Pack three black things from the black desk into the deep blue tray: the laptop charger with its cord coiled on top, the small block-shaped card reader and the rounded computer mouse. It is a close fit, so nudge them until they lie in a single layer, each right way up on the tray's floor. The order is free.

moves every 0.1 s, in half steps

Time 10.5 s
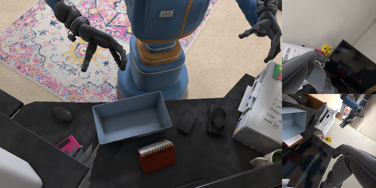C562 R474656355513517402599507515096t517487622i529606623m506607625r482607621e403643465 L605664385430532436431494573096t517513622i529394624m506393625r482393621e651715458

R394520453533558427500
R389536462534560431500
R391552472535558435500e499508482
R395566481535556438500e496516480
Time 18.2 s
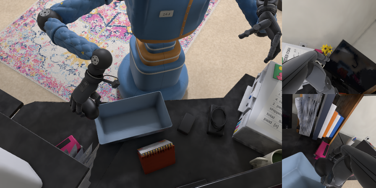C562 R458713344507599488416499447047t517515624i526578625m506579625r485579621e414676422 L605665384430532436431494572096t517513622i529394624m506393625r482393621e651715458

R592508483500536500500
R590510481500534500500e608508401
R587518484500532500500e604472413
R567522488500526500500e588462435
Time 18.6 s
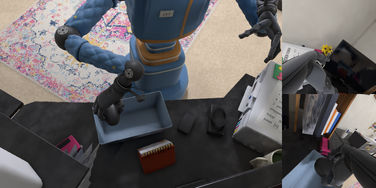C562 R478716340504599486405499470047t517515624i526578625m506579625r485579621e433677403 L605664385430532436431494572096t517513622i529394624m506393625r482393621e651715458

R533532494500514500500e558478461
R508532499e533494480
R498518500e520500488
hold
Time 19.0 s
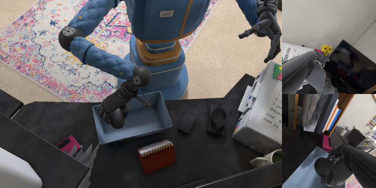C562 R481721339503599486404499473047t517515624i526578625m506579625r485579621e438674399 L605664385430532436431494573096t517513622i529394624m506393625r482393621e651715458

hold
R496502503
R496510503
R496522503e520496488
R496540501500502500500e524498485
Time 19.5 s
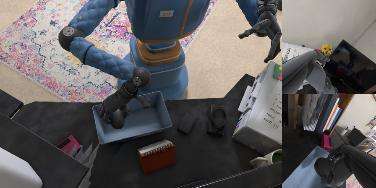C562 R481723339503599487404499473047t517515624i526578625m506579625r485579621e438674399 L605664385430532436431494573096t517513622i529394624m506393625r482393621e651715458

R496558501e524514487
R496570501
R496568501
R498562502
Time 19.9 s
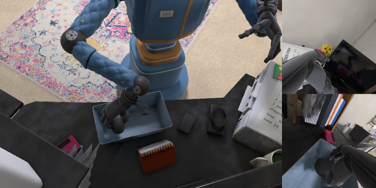C562 R480737339503599487403499474047t517515624i526578625m506579625r485579621e439678399 L605664385430532436431494573096t517513622i529394624m506393625r482393621e651715458

R499548504
R498536502
R498530502
R496524503
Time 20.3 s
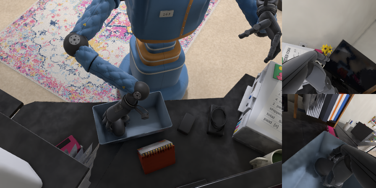C562 R481745339503599487403499474047t517515624i526578625m506579625r485579621e440682399 L605664385430532436431494573096t517513622i529394624m506393625r482393621e651715458

R496512503
hold
hold
hold
Rt500509499i500495500m500497500r500499500
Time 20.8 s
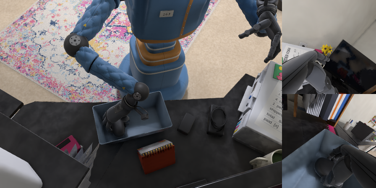C562 R481747339503599486403499474047t517515624i526578625m506579625r485579621e440683399 L605664385430532436431494573096t517513622i529394624m506393625r482393621e651715458

Rt500501500i500499500m500499500r500499500
Rt500499500i500501500m500501500r500501500
Rt500498500i500501500m500502500r500502500
Rt500498500i500502500m500503500r500503500
Rt500498500i500503500m500503500r500503500
Rt500496500i500504500m500503500r500503500
hold
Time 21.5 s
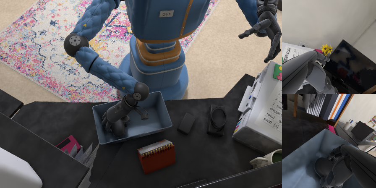C562 R481747339503599487403499474055t517511624i527582625m506583625r484582621e440683399 L605664385430532436431494573096t517513622i529394624m506393625r482393621e651715458

R498502500t500498500r500502500
hold
R496494503
R496476503e516486489
R498452500500502498500e514476487
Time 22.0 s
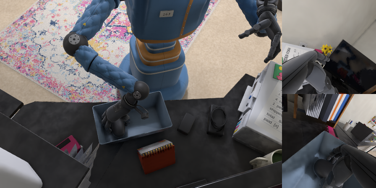C562 R481743339503599486403499474058t517509624i527584625m506584625r484584621e440682399 L605664385430532436431494573096t517513622i529394624m506393625r482393621e651715458

R498428502e512470488
R496412503500498500500e510464490
R496404503498490502500
R500414502499482504500
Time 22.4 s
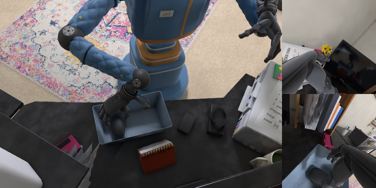C562 R481725339503599486404499472058t517509624i527584625m506584625r484584621e437674399 L605664385430532436431495573096t517513622i529394624m506393625r482393621e651715458

R511440504501472506500
R521462504501466506500
R527478505499466506500
R532490506499466506500
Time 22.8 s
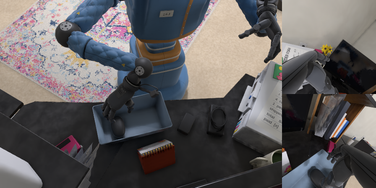C562 R486715340501599486415494447058t517509624i527584625m506584625r484584621e436669400 L605664385430532436431494573096t517513622i529394624m506393625r482393621e651715458

R536496508499464506500e524490485
R536498508499464506500
R536498508501464506500
R536500508501466506500
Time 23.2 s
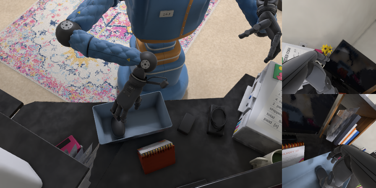C562 R495714341500599487434490426058t517509624i527584625m506584625r484584621e437668399 L605664385430532436431494573096t517513622i529394624m506393625r482393621e651715458

R538500507499466506500
R538502507501464506500
R536502508501464506500
R536502508501466504500e526492485
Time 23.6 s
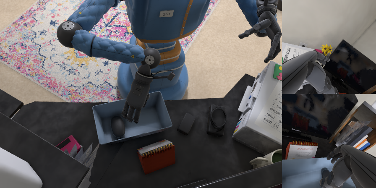C562 R504714342498599487457488411058t517509624i527584625m506584625r484584621e438668399 L605664385430532436431494573096t517513622i529394624m506393625r482393621e651715458

R536502508501466504500
R536502508499464506500
R536502508499464506500
R536504508501466506500
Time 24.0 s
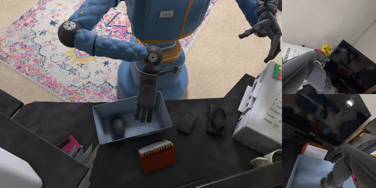C562 R513714343497599487484486402058t517509624i527584625m506584625r484584621e439666398 L605664385430532436431494573096t517513622i529394624m506393625r482393621e651715458

R536504508501466506500
R536504508501464506500
R536504508501464506500
R536504506501466506500e532494484
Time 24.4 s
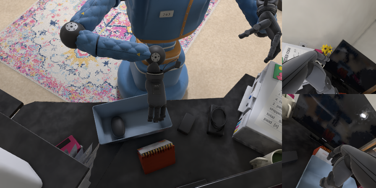C562 R521715345495599487512487402058t517509624i527584625m506584625r484584621e441667397 L605664385430532436431494573096t517513622i529394624m506393625r482393621e651715458

R536504508501466504500e530492486
R536504508503464504500
R536506508503464506500
R536508508501466506500
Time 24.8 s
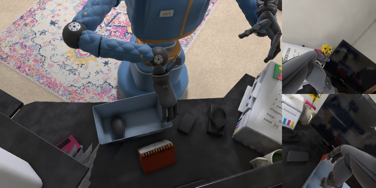C562 R530716346494599487539490408058t517509624i527584625m506584625r484584621e444665396 L605664385430532436431494573096t517513622i529394624m506393625r482393621e651715459

R536506508501466506500
R536506508501464506500
R536506508501464506500
R536506508501466506500
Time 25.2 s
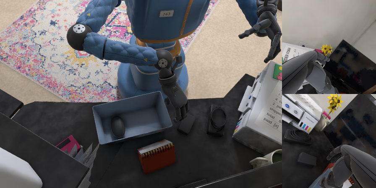C562 R539717347492599486563494422058t517509624i527584625m506584625r484584621e448665394 L605664385430532436431494573096t517513622i529394624m506393625r482393621e651715458

R536506508501466506500e544494484
R536506508503466506500e548494483
R534506508503468506500e548498483
R530506507501472504500e544502486
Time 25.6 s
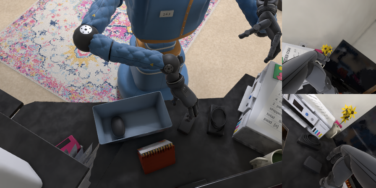C562 R548718348491599486581499441058t517509624i527584625m506584625r484584621e453664392 L605665385430532436431494572096t517513622i529394624m506393625r482393621e651715458

R521504506500478502500e537500489
R509502504500486502500e533502490
R503502504
R498502502
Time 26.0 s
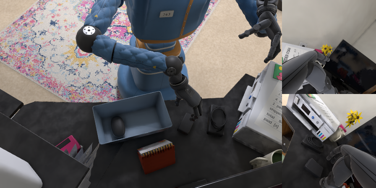C562 R550719348491598485586500448058t517509624i527584625m506584625r484584621e456664391 L605665385430532436431494573096t517513622i529394624m506393625r482393621e651715458

hold
hold
hold
R506516501t500498500i500502500m500503500r500502500
R516532499t500493500i501507500m500507500r499507500
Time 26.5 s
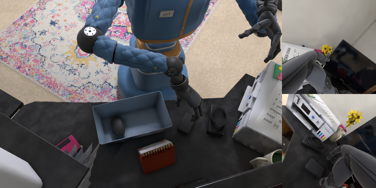C562 R552721348491598485585500448060t517508624i527585625m506585625r484585621e457665390 L605664385430532436431495573096t517513622i529394624m506393625r482393621e651715458

R526552497500498500500t500494500m500507500
R532568496
R521578494500498500500
R505578493e542540494
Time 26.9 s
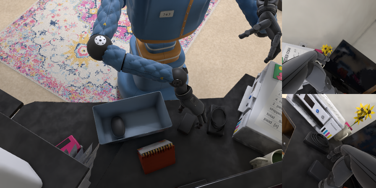C562 R557734347491599486586500449071t517503624i528591625m506591625r483591621e464672389 L605665385430532436431494572096t517513622i529394624m506393625r482393621e651715458

R495568493e532532498
R493554495
R493544497
R493538497
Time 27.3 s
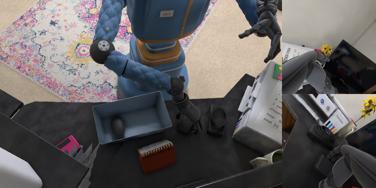C562 R557747345491599485586500449072t517503624i528591625m506591625r483591621e466678389 L605664385430532436431494573096t517513622i529394624m506393625r482393621e651715458

R496522499
hold
hold
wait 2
R496498503
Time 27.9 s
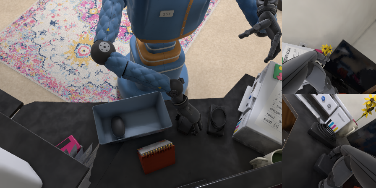C562 R557749345491599485586500449072t517503624i528591625m506591625r483591621e466680389 L605664385430532436431494573096t517513622i529394624m506393625r482393621e651715458

hold
hold
hold
Rt500504500i500496500m500495500r500495500
hold
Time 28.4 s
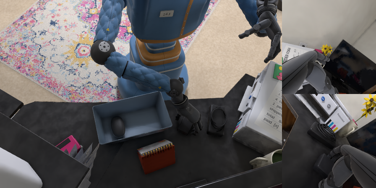C562 R557749344491599485586500449070t517503624i528590625m506590625r484590621e466680389 L605664385430532436431494573096t517513622i529394624m506393625r482393621e651715458

Ri500496500m500495500r500495500
Rt500504500i500495500m500495500r500495500
Rm500495500r500495500
Rt500504500i500495500m500495500r500495500
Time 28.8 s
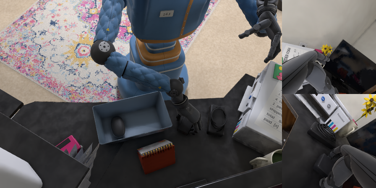C562 R557749344491599485586500449058t517509624i527584625m506583625r484583621e466680389 L605664385430532436431494573096t517513622i529394624m506393625r482393621e651715458

Rt500504500i500495500m500495500r500495500
Rt500504500i500495500m500495500r500495500
Rt500504500i500495500m500495500r500495500
Rt500504500i500495500m500495500r500495500
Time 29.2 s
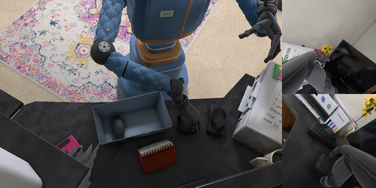C562 R557749344491599485586500449049t517512624i526578625m506577625r485577621e466680389 L605664385430532436431494573096t517513622i529394624m506393625r482393621e651715458

Rt500504500i500495500m500494500r500495500
Rt500499500i500495500m500500499r500499500
Rt500504499i500498499m500499499
Rt500511499i500496499m500498499r500499500
Rt501518498i500494499m500495499r500498500
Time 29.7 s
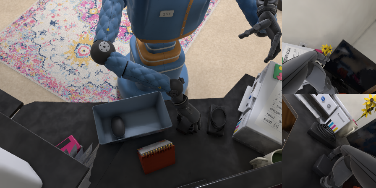C562 R556749344491599485586500449047t517512624i526576624m506576624r485575621e466680389 L605664385430532436431494573096t517513622i529394624m506393625r482393621e651715458

Ri499492499
Rt501517498i499491499m500494499r500497499
hold
R496492503
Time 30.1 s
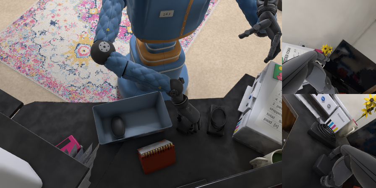C562 R557749344491599485586500449045t517514624i526575625m506575624r485575621e466680389 L605664385430532436431494573096t517513622i529394624m506393625r482393621e651715458

R496474503m500494499r500498500
R496450503500498500500
R497428505500496500500
R496412503e513452493
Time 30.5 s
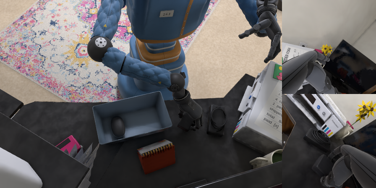C562 R556736345492599485587500451045t517514624i526575625m506575625r485575621e464675389 L605664385430532436431494573096t517513622i529394624m506393625r482393621e651715458

R494404503500496500500e513448495
R482408503500490500500e500458500
R458418504500482500500e481468506
R433442502500476500500e461484511
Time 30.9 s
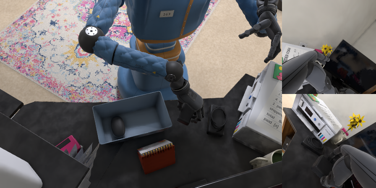C562 R550716345493598484592500460045t517514624i526575625m506575625r485575621e458664390 L605664385430532436431494573096t517513622i529394624m506393625r482393621e651715458

R415470504500470500500e450502515 L494500501
R405494503500466500500e450514517
R403500504500464500500
R403502504500464500500
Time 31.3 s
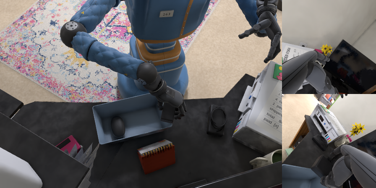C562 R530713345498598482599500485045t517514624i526575625m506575625r485575621e442666397 L605664385430532436431494573096t517513622i529394624m506393625r482393621e651715458

R403506504502466500500
R401506502502466500500
R401506502500464502500
R405512502500466502500e489508508
